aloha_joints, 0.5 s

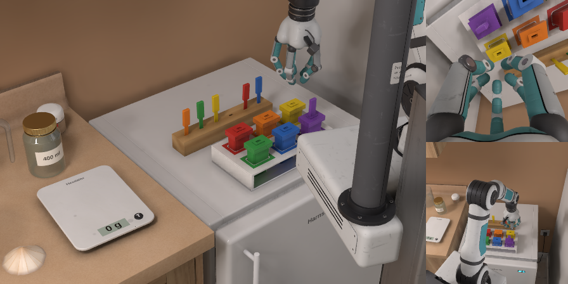R joints -7 23 114 2 41 -26, 541 63 171, 2 2 -100, 86 52 3, 27, tips 0 -21 146, 23 -8 146, 13 18 146, -13 17 146, -20 -6 147. Torso joints 769. Base. Camera -811 638 1001, 79 -22 -57, -27 -96 -1
[-0.120, 0.410, 1.989, 0.028, 0.721, -0.446, 0.17, 0.000, -0.021, 0.146, 0.023, -0.008, 0.146, 0.013, 0.018, 0.146, -0.013, 0.017, 0.146, -0.020, -0.006, 0.147, 0.769, 0.000, 0.000, 0.000]

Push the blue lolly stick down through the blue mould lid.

[-0.189, 0.700, 1.576, 0.004, 0.862, -0.224, 0.17, 0.000, -0.022, 0.147, 0.021, -0.007, 0.146, 0.013, 0.018, 0.147, -0.013, 0.018, 0.146, -0.020, -0.007, 0.147, 0.769, 0.000, 0.000, 0.000]
